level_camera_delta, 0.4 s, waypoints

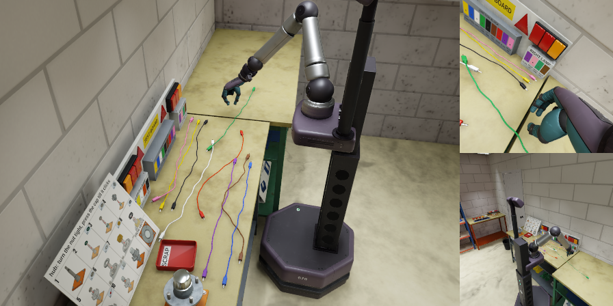R 11 1113 1830, -1 100 -10, -100 0 6, 20, tips 15 29 125, 24 64 126, 6 64 125, -10 40 66, -21 39 59. Base. Camera 2070, 0 62 78, 100 0 0

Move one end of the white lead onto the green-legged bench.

R433503345499483500499t500500500i500500500m500500500r500500500l500500500 B500500500
